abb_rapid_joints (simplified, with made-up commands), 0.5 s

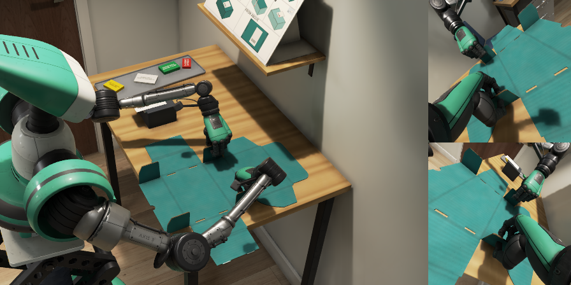R joints 60 28 -41 71 82 -85 -64, 566 -122 38, 0 1 -100, 0 100 1, 0, tips 18 34 107, 21 48 106, 6 46 67, -10 42 56, -22 42 51. L joints 58 21 -37 70 74 -87 -62, 569 91 39, 1 1 -100, 0 100 1, 0, tips 18 -34 107, 21 -48 107, 6 -47 68, -10 -42 57, -21 -41 52. Torso joints 224. Base. Camera -45 -1075 1255, 35 66 -66, 89 -45 2
T_ROB_R: MoveAbsJ [59.5,27.7,-41.1,70.8,82.0,-84.8,-64.4], v10, fine, tool0;
T_ROB_R: g_MoveTo 0.0;
T_ROB_R: Set_thumb [18.2,34.3,106.5];
T_ROB_R: Set_index [20.6,48.0,106.2];
T_ROB_R: Set_middle [6.1,46.1,66.5];
T_ROB_R: Set_ring [-10.4,42.3,56.1];
T_ROB_R: Set_little [-21.8,41.7,51.3];
T_ROB_L: MoveAbsJ [58.3,21.3,-37.1,70.3,74.3,-86.7,-62.0], v10, fine, tool0;
T_ROB_L: g_MoveTo 0.0;
T_ROB_L: Set_thumb [18.1,-34.0,106.8];
T_ROB_L: Set_index [20.6,-47.6,106.7];
T_ROB_L: Set_middle [6.0,-47.3,68.5];
T_ROB_L: Set_ring [-10.1,-42.1,56.6];
T_ROB_L: Set_little [-21.4,-40.6,51.8];
Set_torso [224.0];
Set_base [0.0,0.0,0.0];

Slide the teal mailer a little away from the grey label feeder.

T_ROB_R: MoveAbsJ [59.9,26.2,-41.6,70.3,81.3,-84.2,-63.5], v30, fine, tool0;
T_ROB_R: g_MoveTo 0.2;
T_ROB_R: Set_thumb [18.9,42.8,102.1];
T_ROB_R: Set_index [20.8,43.2,103.0];
T_ROB_R: Set_middle [6.2,45.1,64.4];
T_ROB_R: Set_ring [-10.2,42.1,56.3];
T_ROB_R: Set_little [-21.0,40.9,52.2];
T_ROB_L: MoveAbsJ [58.0,22.2,-36.4,70.0,75.0,-87.0,-63.3], v20, fine, tool0;
T_ROB_L: Set_thumb [19.1,-44.9,100.9];
T_ROB_L: Set_index [20.7,-42.0,102.7];
T_ROB_L: Set_middle [6.0,-47.2,65.6];
T_ROB_L: Set_ring [-10.6,-42.5,55.8];
T_ROB_L: Set_little [-21.4,-41.6,50.9];
